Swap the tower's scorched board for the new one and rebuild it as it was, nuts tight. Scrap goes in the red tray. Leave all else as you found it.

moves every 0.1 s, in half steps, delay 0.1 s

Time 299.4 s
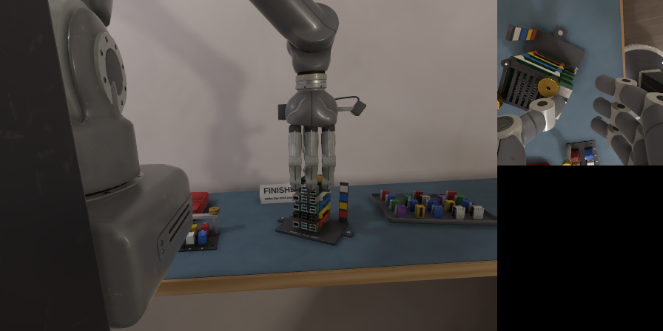C512 R532536388500600500481500402033t500471676i530526678m500527679r470526678e457406368

R546500486
R547500510t500499500
R533500534t500498500
R514500548
R487500548t500496501
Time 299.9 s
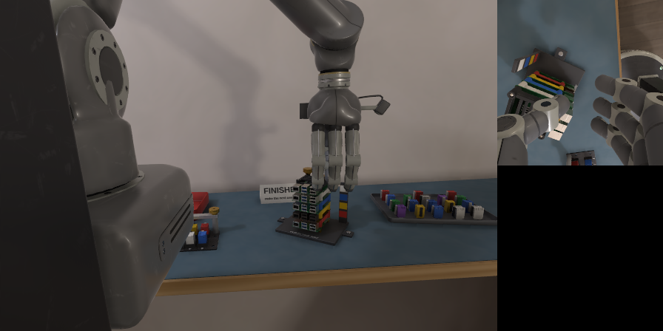C512 R543536389500600500480500402028t500475675i530526678m500527679r470526678e464409371

R467500541t500495501
R466502524t500495501
R481500505
Rt500501500
hold
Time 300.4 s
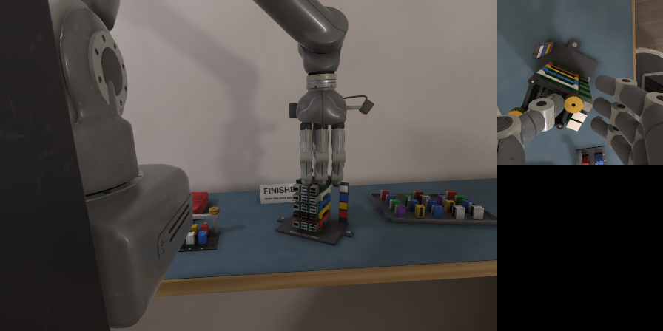C512 R539536396500600500480500402036t500468676i530526678m500527679r470526678e461411374

R498500501t500501499i500496500m500495499r500496500
R501500508i500495500m500494499r500495500
R504500516i500495500r500495500
R501498513i500495500m500495500r500495500
R500498504i500495500m500496500r500495500
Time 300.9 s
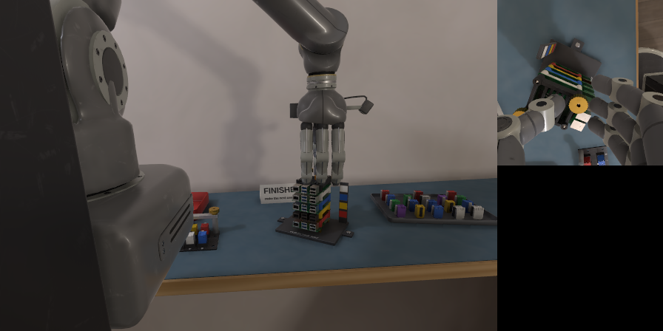C512 R539536398500600500481500402030t500469676i530522678m500522678r470522678e461411374

Ri500499500m500501500r500499500
R501500502500492500500t500504499i500500499m500499499r500500499
R501500502500452500500t500507499i500499499m500497499r500499499
R500500500501408502500t500510497i500496498m500495498r500496498
R499500498501388502500m500494498
